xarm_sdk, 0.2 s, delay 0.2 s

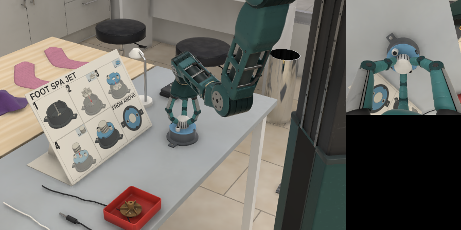R 181 -417 77, 0 0 -100, 25 97 0, 35, tips 0 -26 152, 22 13 152, -23 13 152. Base. Camera 441 980 899, -14 -86 -50, -99 15 2
arm.set_servo_cartesian([181.0, -416.7, 77.1, -179.9, 0.2, 165.5])
arm.set_gripper_position(204)
arm.move_thumb(0.0, -26.1, 151.7)
arm.move_index(21.7, 12.6, 151.6)
arm.move_middle(-23.4, 13.5, 151.8)
base.move(0.0, 0.0, 0.0)

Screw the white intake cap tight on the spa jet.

arm.set_servo_cartesian([181.2, -416.5, 77.1, -180.2, 0.3, 117.9])
arm.set_gripper_position(116)
arm.move_thumb(0.0, -5.2, 142.7)
arm.move_index(-3.3, -1.5, 137.6)
arm.move_middle(3.7, -2.5, 136.9)
